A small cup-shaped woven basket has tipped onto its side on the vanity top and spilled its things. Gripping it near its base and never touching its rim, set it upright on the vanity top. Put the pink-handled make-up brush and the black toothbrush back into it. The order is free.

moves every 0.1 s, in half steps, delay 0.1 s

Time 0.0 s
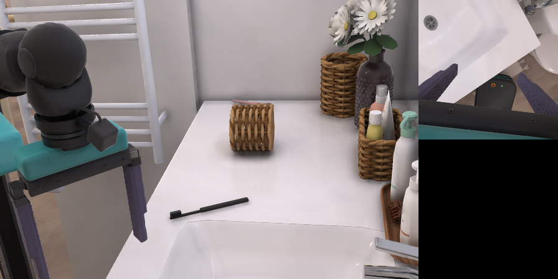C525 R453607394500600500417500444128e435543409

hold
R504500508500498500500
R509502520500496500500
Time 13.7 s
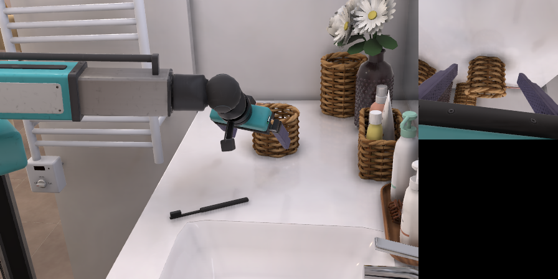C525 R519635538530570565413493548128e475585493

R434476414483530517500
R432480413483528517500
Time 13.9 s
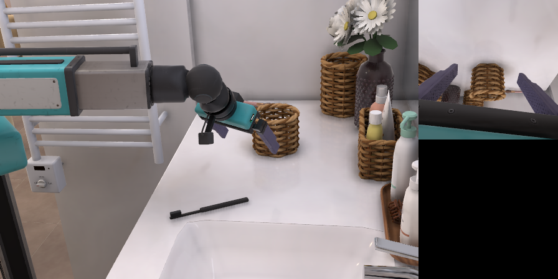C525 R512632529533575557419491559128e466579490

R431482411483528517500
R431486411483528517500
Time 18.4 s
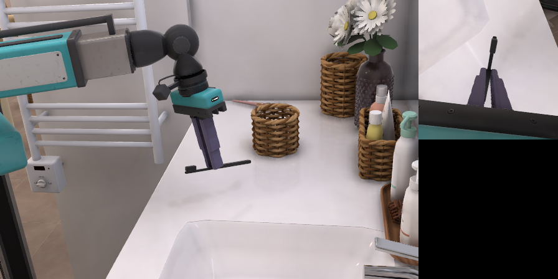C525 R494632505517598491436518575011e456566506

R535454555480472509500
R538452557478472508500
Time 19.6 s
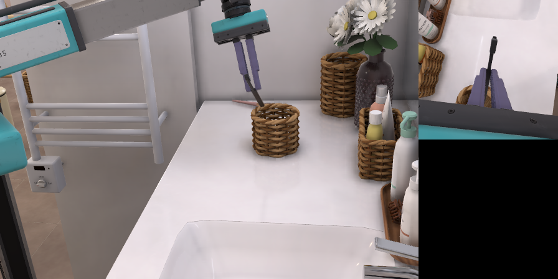C525 R519604544514588455403520510011e486546562

R538476552478470508500
R536480548478472508500
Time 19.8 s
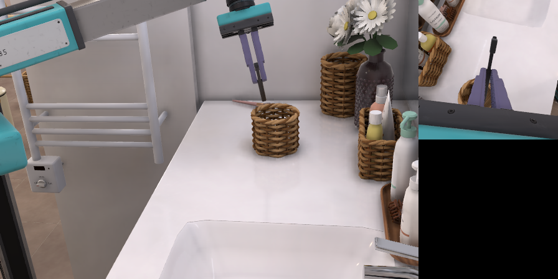C525 R523601549516585450402517497011e489545571

R531484544480472509500
R529488537480472509500
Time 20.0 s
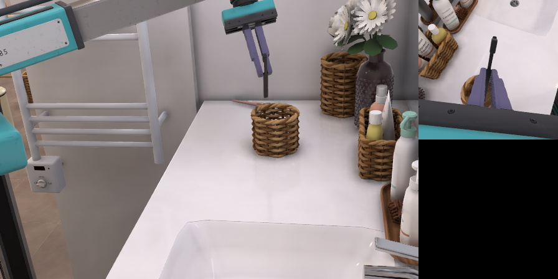C525 R527599554519581445402513486011e491545579

R524496533480470509500
R523502529480472509500
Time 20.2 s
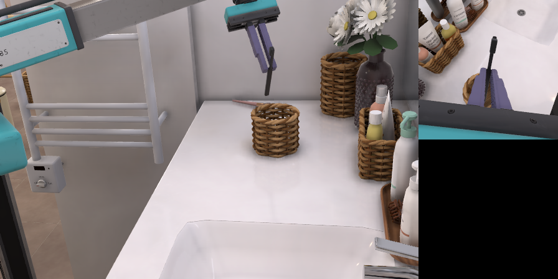C525 R530598558522578441404508474011e493546585

R518512522484476507500
R514522514489484504500
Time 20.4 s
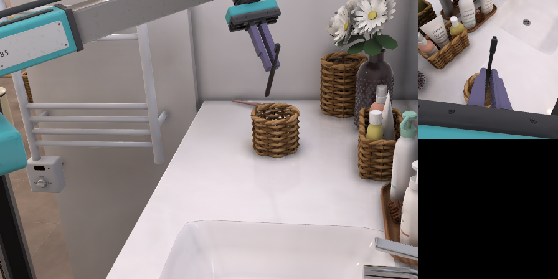C525 R532598561526574438407503464011e493549590

R508516506493492502500
hold
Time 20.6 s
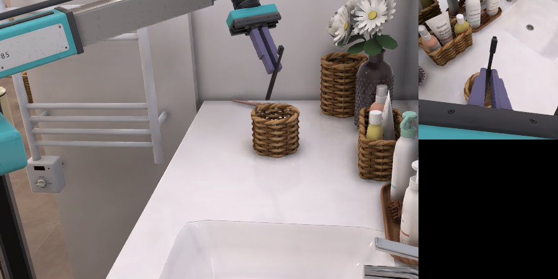C525 R533601562528572437409500460011e492552593

hold
hold
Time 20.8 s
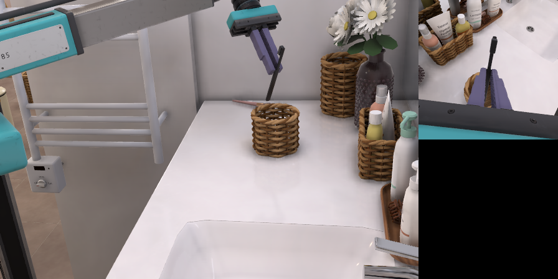C525 R533601563528572436409500459011e493553594

R500522500
R500544500
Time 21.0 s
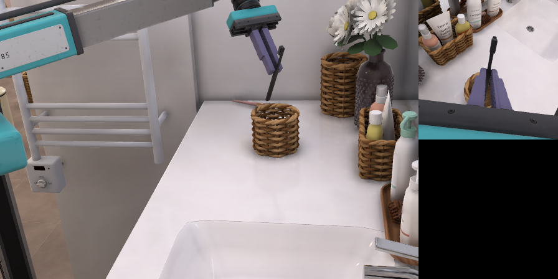C525 R533601562528572436409500459011e492553594

R500560500
R500566500
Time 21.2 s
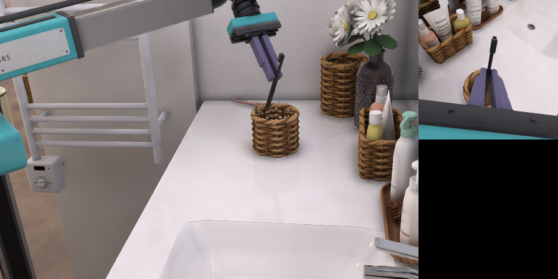C525 R533607562528572436409500459011e492557594

R500570500
R502570501
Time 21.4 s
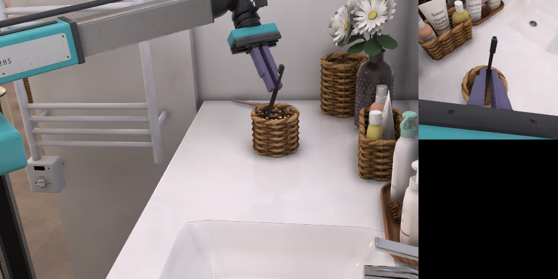C525 R533614562528572436409500459011e492563594

R500558500
R500542500
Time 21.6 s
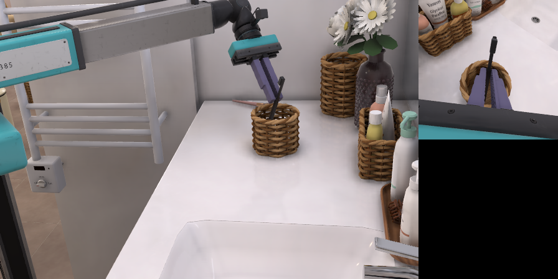C525 R533622563528572436409500459011e492570594

R500530500
R501526498
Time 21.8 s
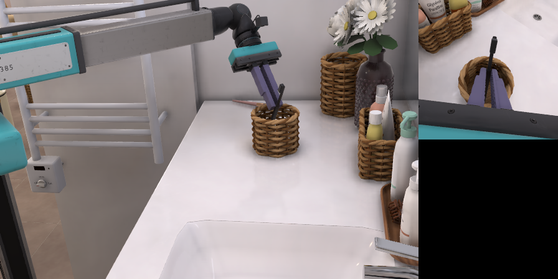C525 R533626563528572436409500459011e492574594

R501522498
R500518500
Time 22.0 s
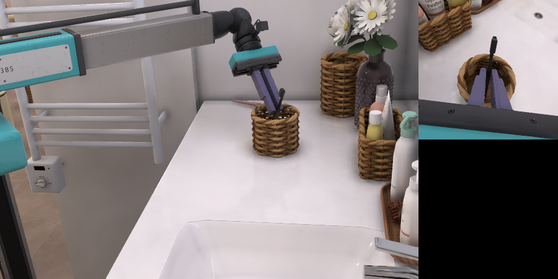C525 R533628562528572436409500459011e492577594

hold
hold
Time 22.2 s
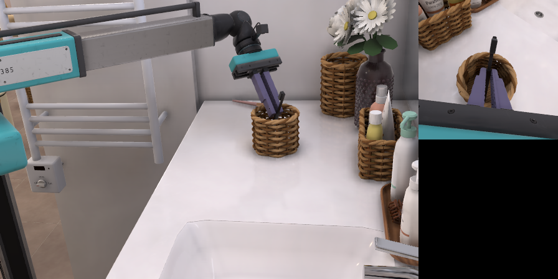C525 R533630562528572436409500459011e492578594

hold
R500502500500500500517
hold
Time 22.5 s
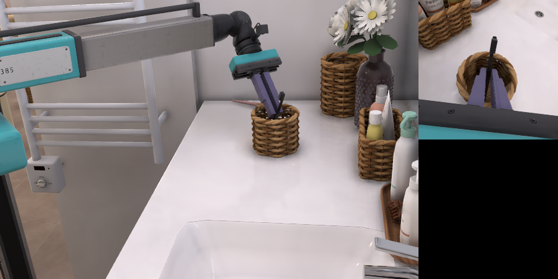C525 R533630562528572436409500459011e492579594

hold
hold
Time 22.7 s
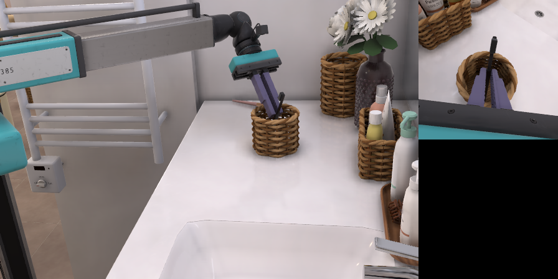C525 R533630563528572436409500459011e492579594

hold
hold
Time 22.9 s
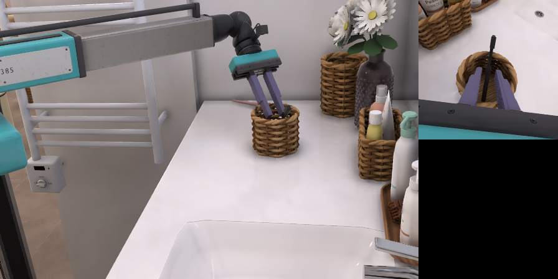C525 R533630563528572436409500459028e492579594

R499488504
R494468516
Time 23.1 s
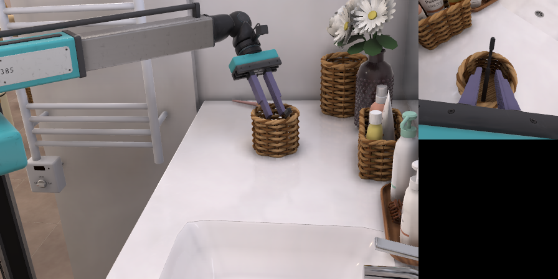C525 R533630563528572436409500459028e492579594

R490458531506496502500
R489460545516488506500
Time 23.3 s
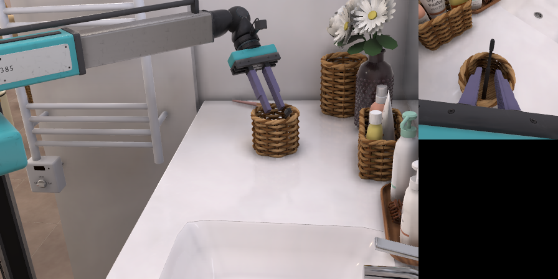C525 R532626565528572437409500459028e492576595

R488470558525482508500
R488482568529480509500
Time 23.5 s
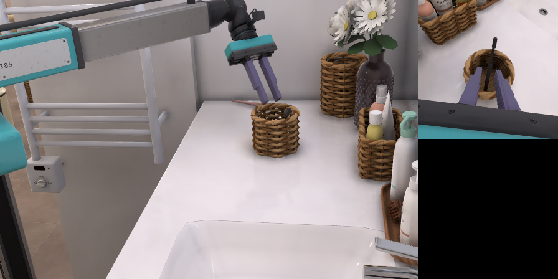C525 R531622570530577444411501454028e490570596

R488492581531480510500
R486498592529480511500
